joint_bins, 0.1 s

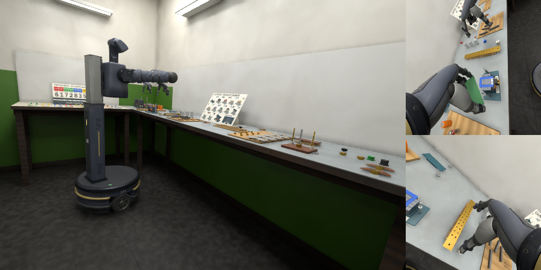R joints 94 36 -81 122 60 -98 88, 496 -95 1029, 3 0 -100, 99 -11 3, 96, tips 15 -12 123, 23 105 124, 6 105 126, -10 40 66, -22 40 59. L joints 75 55 -55 104 101 -78 -20, 505 190 1038, -1 -2 -100, -38 93 -1, 55, tips 15 1 125, 15 -93 127, 6 -45 63, -10 -43 56, -22 -42 51. Torso joints 651. Base. Camera -721 -1656 1025, 76 62 -19, 64 -76 8

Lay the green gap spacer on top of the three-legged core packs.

125 148 132 136 129 134 117 255 128 128 128 128 128 128 128 128 128 128 128 128 128 128 128 129 113 126 116 132 120 109 105 128 128 128 128 128 128 128 128 128 128 128 128 128 128 128 128 128 128 128
